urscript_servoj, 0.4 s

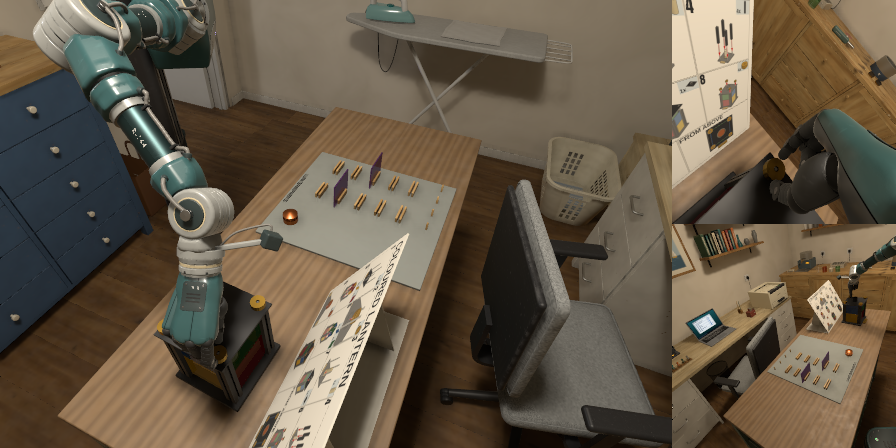R joints 33 112 -83 72 82 -40 84, 152 -821 193, 0 0 -100, -21 -98 0, 14, tips 11 27 124, 15 67 125, 7 45 63, -10 43 56, -22 42 51. Torso joints 819. Base. Camera 289 -1145 769, 10 71 -70, 99 -13 2
servoj([0.5838, 1.9528, -1.4420, 1.2497, 1.4235, -0.7057, 1.4606])
rq_move(218)
set_thumb([0.011, 0.027, 0.124])
set_index([0.015, 0.067, 0.125])
set_middle([0.007, 0.045, 0.063])
set_ring([-0.010, 0.043, 0.056])
set_little([-0.022, 0.042, 0.051])
set_torso([0.819])
set_base([0.000, 0.000, 0.0000])

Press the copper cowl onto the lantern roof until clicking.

servoj([0.5940, 2.0057, -1.3831, 1.2668, 1.4580, -0.7671, 1.3931])
rq_move(187)
set_thumb([0.014, 0.019, 0.124])
set_index([0.015, 0.075, 0.125])
set_middle([0.007, 0.044, 0.072])
set_ring([-0.010, 0.040, 0.065])
set_little([-0.021, 0.040, 0.058])
set_base([0.000, 0.000, -0.0001])
